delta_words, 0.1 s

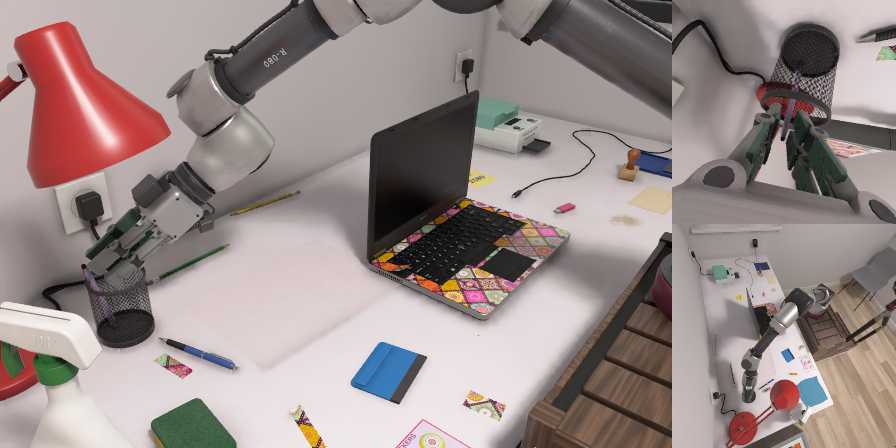R -314 445 695, -73 61 -30, 40 4 -91, 19. Camera 1315, 0 48 88, 100 -1 0

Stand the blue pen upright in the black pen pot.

R right 25 up 14 away 21 tipaway 2 ccw 2 tipright 2 open 3
